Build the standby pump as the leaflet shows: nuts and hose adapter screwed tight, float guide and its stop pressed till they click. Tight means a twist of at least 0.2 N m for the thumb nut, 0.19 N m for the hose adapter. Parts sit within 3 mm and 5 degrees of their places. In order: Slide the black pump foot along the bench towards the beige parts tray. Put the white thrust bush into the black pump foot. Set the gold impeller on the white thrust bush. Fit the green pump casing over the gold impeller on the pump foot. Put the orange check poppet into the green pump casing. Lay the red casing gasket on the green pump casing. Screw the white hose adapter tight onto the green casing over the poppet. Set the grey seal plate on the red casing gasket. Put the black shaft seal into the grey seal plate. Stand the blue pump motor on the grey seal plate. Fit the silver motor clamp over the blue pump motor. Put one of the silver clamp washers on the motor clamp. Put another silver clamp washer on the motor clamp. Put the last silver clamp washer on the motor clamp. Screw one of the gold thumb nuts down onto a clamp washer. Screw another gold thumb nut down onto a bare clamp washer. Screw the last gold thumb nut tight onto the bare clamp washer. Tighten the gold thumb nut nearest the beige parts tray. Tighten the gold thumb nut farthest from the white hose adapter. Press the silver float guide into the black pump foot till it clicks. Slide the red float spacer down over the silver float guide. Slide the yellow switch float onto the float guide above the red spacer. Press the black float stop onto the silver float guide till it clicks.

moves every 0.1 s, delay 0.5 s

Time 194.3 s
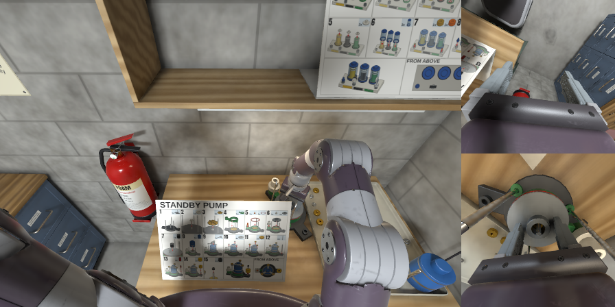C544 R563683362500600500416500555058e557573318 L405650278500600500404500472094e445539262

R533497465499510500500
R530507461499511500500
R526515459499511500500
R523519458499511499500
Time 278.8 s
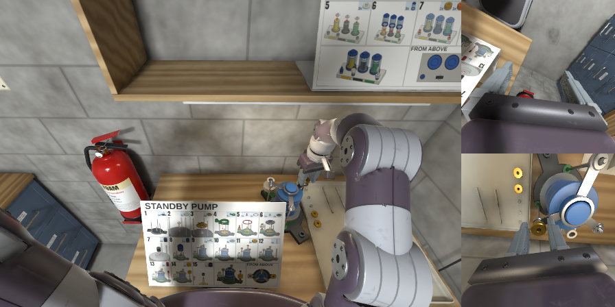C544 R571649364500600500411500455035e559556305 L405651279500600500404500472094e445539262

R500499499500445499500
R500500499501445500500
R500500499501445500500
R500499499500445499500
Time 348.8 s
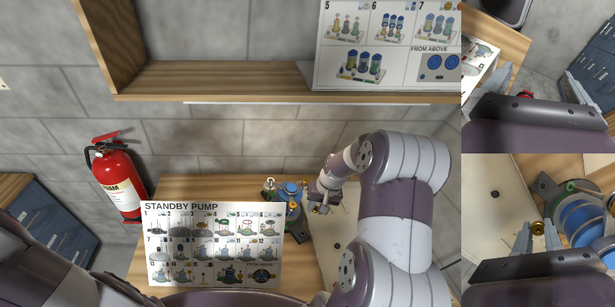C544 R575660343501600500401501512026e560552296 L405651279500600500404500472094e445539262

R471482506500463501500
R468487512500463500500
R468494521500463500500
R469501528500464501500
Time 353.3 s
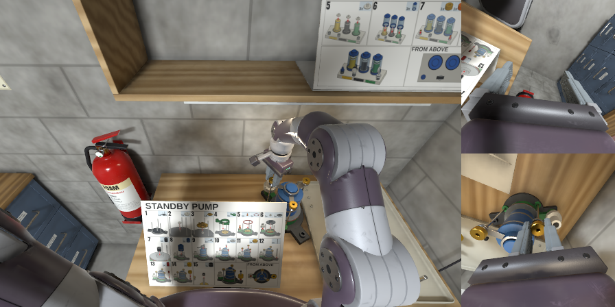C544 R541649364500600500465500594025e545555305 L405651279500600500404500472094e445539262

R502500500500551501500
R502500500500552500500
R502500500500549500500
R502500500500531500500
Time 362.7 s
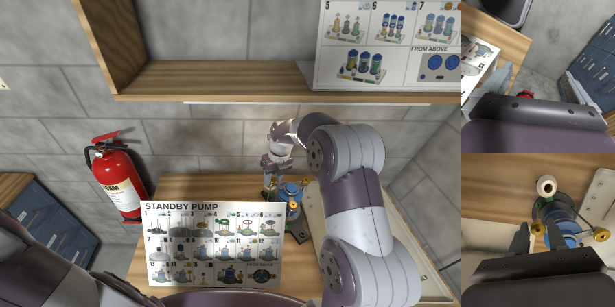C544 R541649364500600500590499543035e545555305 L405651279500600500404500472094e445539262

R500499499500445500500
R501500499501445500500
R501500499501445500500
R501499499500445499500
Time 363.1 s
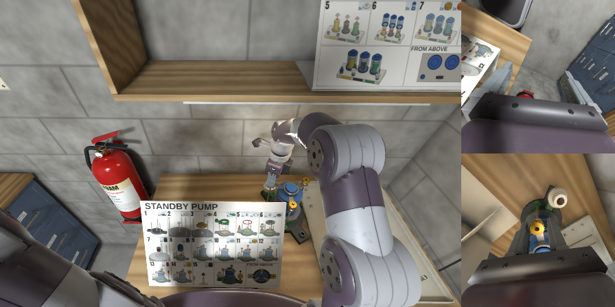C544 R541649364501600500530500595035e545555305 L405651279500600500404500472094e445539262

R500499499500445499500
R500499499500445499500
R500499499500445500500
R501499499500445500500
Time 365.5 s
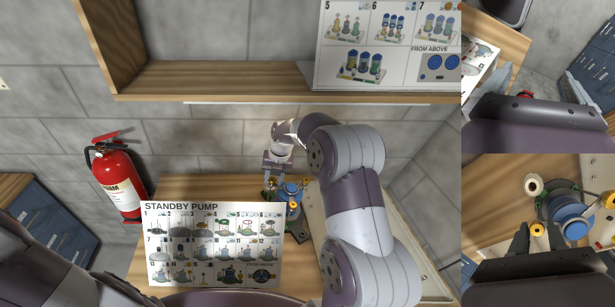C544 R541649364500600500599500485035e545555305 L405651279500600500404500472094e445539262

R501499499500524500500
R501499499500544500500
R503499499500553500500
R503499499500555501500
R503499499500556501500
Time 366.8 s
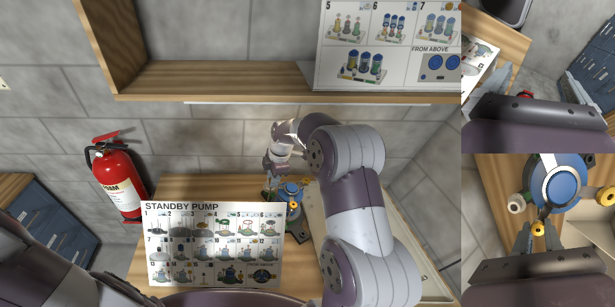C544 R541649364500600500495500400026e545556305 L405651279500600500404500472094e445539262

R502499501500555501500
R502499501500555501500
R502499501500556501500
R503499501500556501500
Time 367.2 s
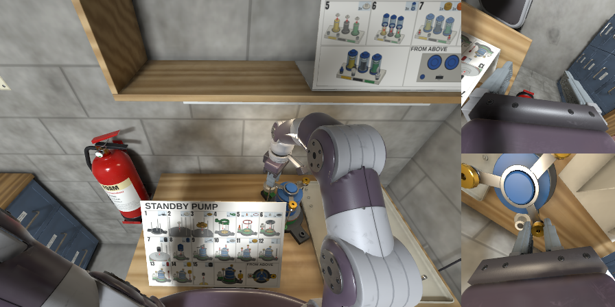C544 R541649364500600500423500437024e545555305 L405651279500600500404500472094e445539262

R503499501500556501500
R504499501500556501500
R504499501500556501500
R504499501500556500500
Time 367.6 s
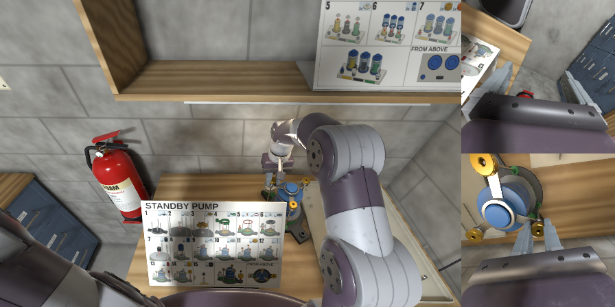C544 R541649364501600500401501514024e545556305 L405651279500600500404500472094e446539262

R505499500501556500500
R505499500500556500500
R505499499500556500500
R505499499500556500500
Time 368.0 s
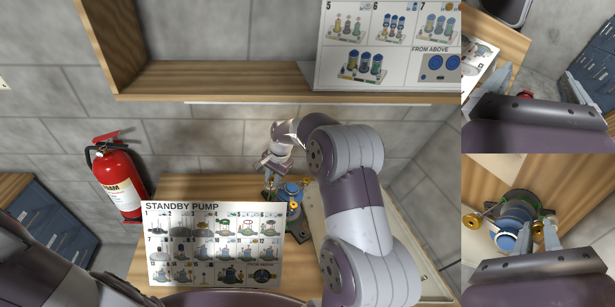C544 R541649364500600499444501583024e546556306 L405651279500600500404500472094e446539262

R505499498500556500500
R505499498499556500500
R504499498499552500500
R504499497499532500500
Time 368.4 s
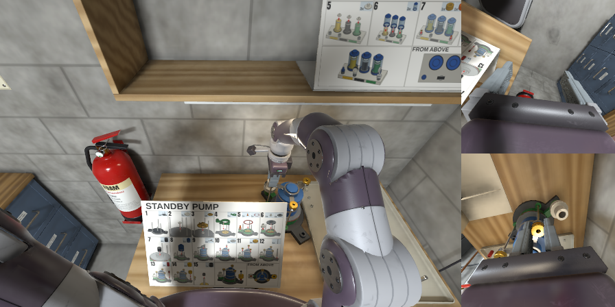C544 R541649364500600500525500597024e546556305 L405651279500600500404500472094e446539262

R504499497499512500500
hold
hold
R502499498500500500500
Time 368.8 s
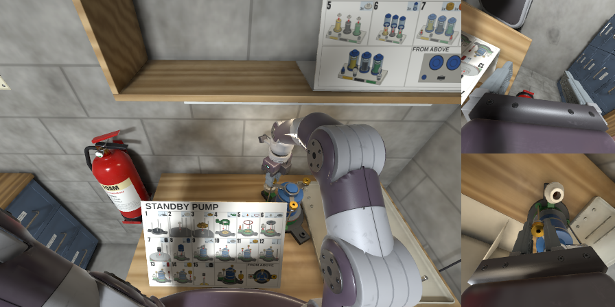C544 R541649364500600500588500547024e546556305 L405651278500600500404500472094e446539262

hold
hold
hold
R501499499
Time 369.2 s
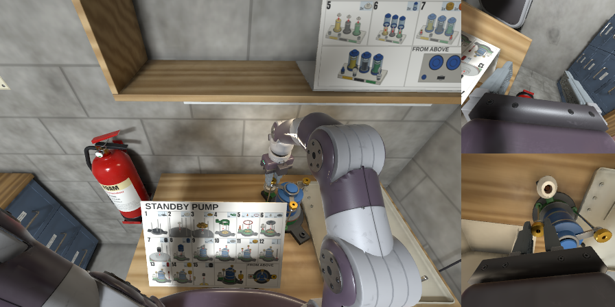C544 R541649364500600500596500529024e546556305 L405651278500600500404500472094e446539262

hold
hold
hold
R501499498500496500511
R502499498500477499500
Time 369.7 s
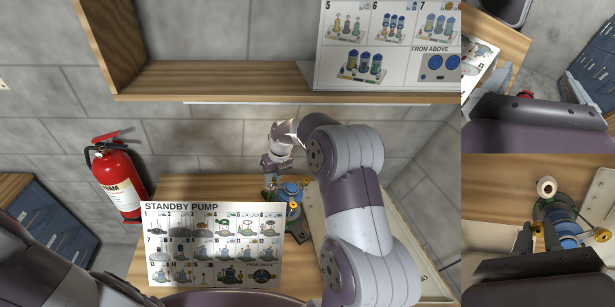C544 R540649364500600500596500529024e545556305 L405651278500600500404500472094e445539262

R503499497500456499500
R502499498500446500500
R501499499500445500500
R501499499500445499500
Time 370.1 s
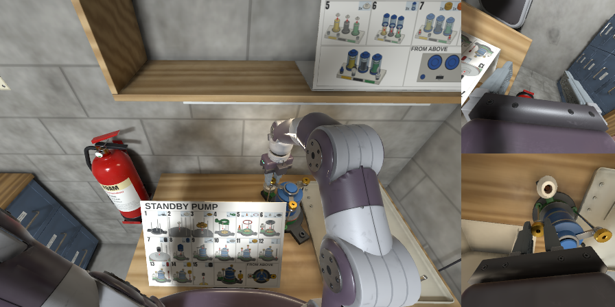C544 R540649364500600500595500531035e545556305 L405651279500600500404500472094e445539262

R501500499501445499500
R500500499500445500500
R500499499500445500500
R501499499500445500500
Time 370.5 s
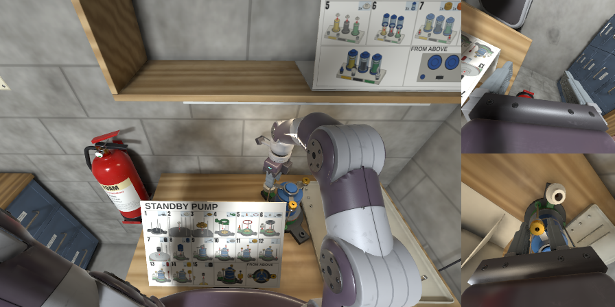C544 R541649364500600500549500587035e545556305 L405651279500600500404500472094e445539262

R501499499500445500500
R500499499500445499500
R500499499501445499500
R501499499501445500500
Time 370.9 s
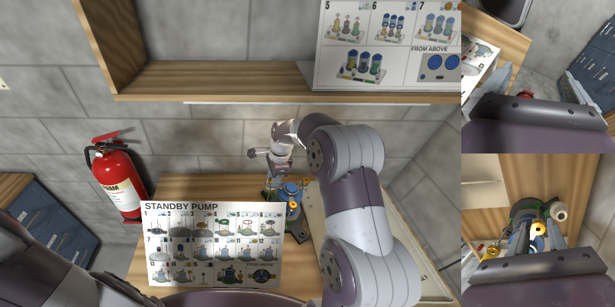C544 R541649364500600500469500595035e545556305 L405651279500600500404500472094e445539262

R501499499500445500500
R501500499500445499500
R500500499500445499500
R500499499500445499500
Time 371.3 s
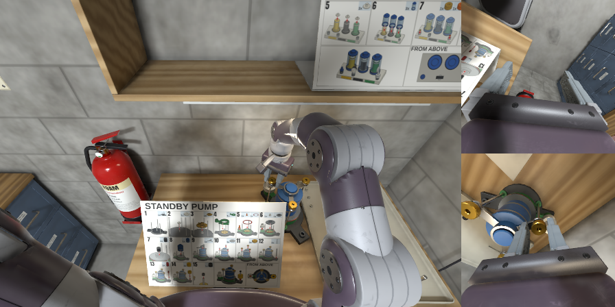C544 R541649364501600500409500541035e545556305 L405651279500600500404500472094e445539262

R500499499500445500500
R501499499501445500500
R501499499501445500500
R501499499500445499500
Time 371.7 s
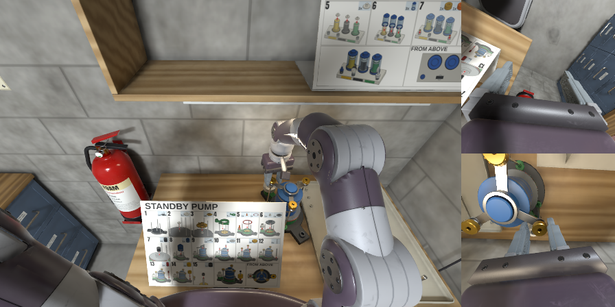C544 R541649364500600500409500459035e545556305 L405651279500600500404500472094e445539262

R500499500500445499500
R500499500501445500500
R501500499501445500500
R501500498501445499500
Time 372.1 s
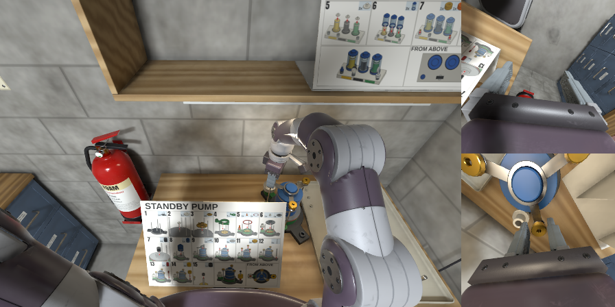C544 R541649364500600500468500405035e545556305 L405651279500600500404500472094e445539262

R500499499501445499500
R500499499500445500500
R501499499500449500500
R501499500500468500500
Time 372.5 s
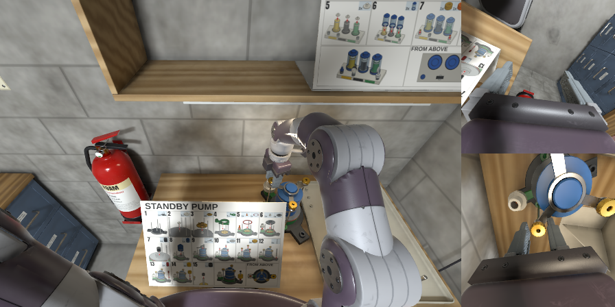C544 R541649364500600500549500413035e545556305 L405651279500600500404500472094e445539262

hold
hold
R500499499501500500500
hold
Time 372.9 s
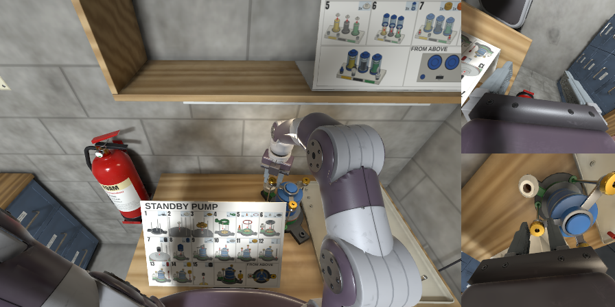C544 R541649364500600500597500476035e545556305 L405651279500600500404500472094e445539262

hold
R501500499500524500465
R501500499500547500500
R502500499499555501500
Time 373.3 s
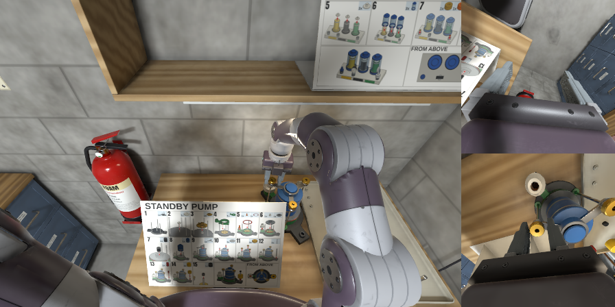C544 R541649364500600500599500486035e545556305 L405651279500600500404500472094e445539262

R502500499499555501500
R502499499500555500500
R502499499500555500500
R502500499500555501500
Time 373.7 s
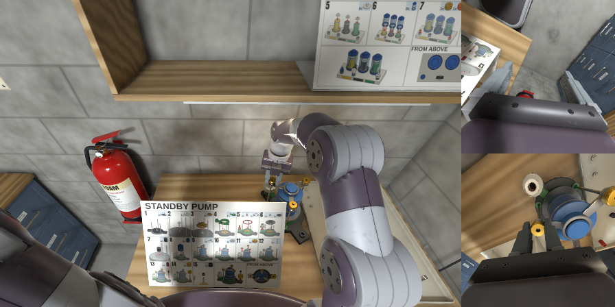C544 R541649364501600500588500453026e545556305 L405651279500600500404500472094e445539262

R501500499500555501500
R501500499500555500500
R501500499500555501500
R501500500500555501500
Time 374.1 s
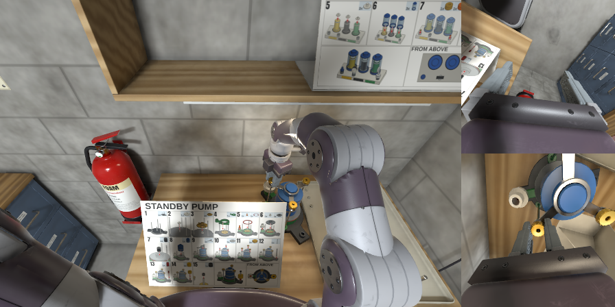C544 R541649364501600500525500403025e545556305 L405651279500600500404500472094e445539262

R501500500499555501500
R502500500499555501500
R502500500500555501500
R502499501500555501500
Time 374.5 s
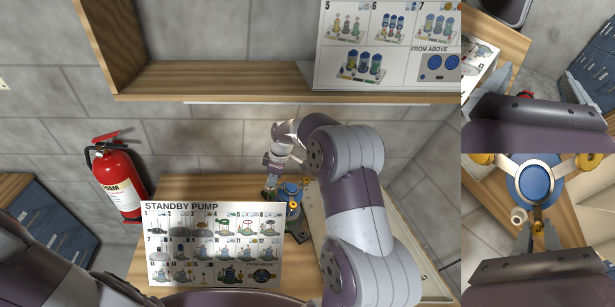C544 R541649364501600500445501417024e545556305 L405651279500600500404500472094e445539262

R502499501500555501500
R503499501500556501500
R503499501500556501500
R503499501501555501500
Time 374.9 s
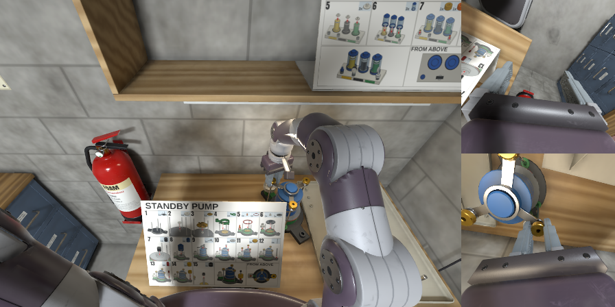C544 R541649364501600500401501485024e545556305 L405651279500600500404500472094e446539262

R504500500501555501500
R504499500500555500500
R504499500500555500500
R504499500500555500500
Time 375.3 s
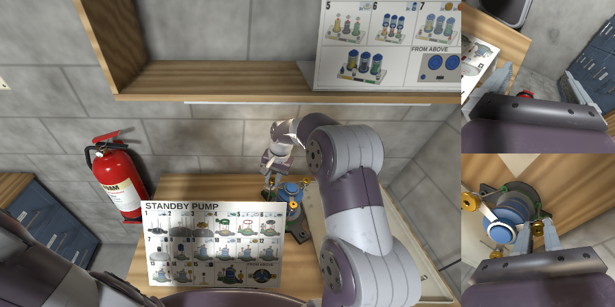C544 R541649364501600499423501563024e546556306 L405651279500600500404500472094e446539262

R504499499500555500500
R504500499500555500500
R504500499500555500500
R504499498500556500500
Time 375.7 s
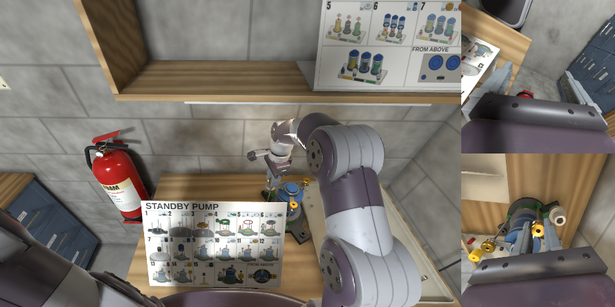C544 R541649364500600500495500600024e546556305 L405651279500600500404500472094e446539262

R504499498500552500500
R503499498499532500500
hold
hold
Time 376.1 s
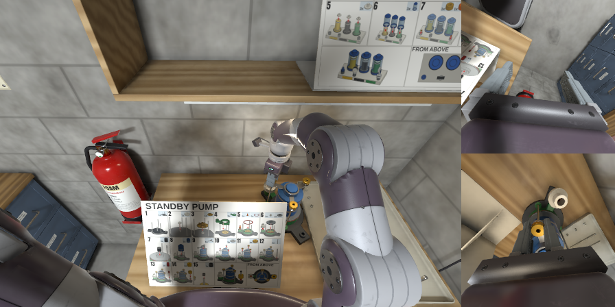C544 R541649364500600500570500571024e546556305 L405651279500600500404500472094e446539262

R503499498500500500500
hold
hold
R502499499500500500500
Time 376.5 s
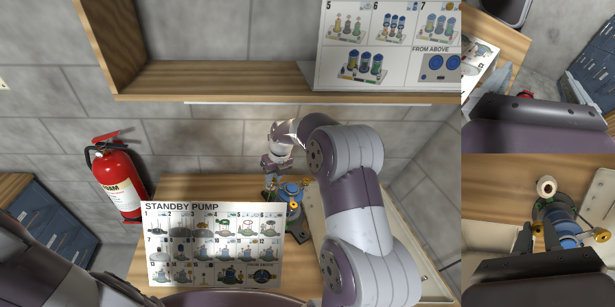C544 R541649364501600500596499529024e545556305 L405651278500600500404500472094e446539262

hold
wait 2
R501499499500500500500
hold
hold
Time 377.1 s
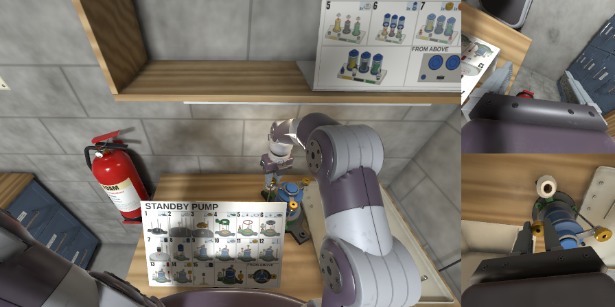C544 R541649364501600500596499528024e545556305 L405651279500600500404500472094e445539262

hold
R501499499500496500511
R502499498500477500500
R503499498500458500500
R502500498500450500500
R501500499500448500500
R500499499501448500500
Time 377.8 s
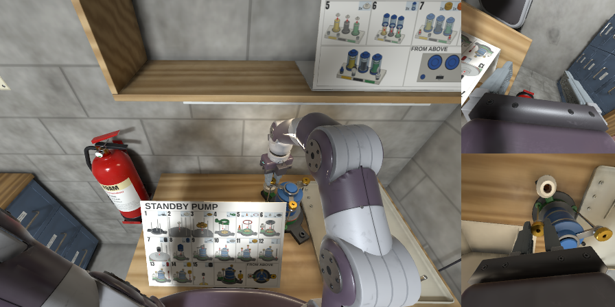C544 R540649364501600500596499528024e545556306 L405651279500600500404500472094e445539262

R500499499501448500500
R501499499500448499500
R501499499500449499500
R500499499500449500500
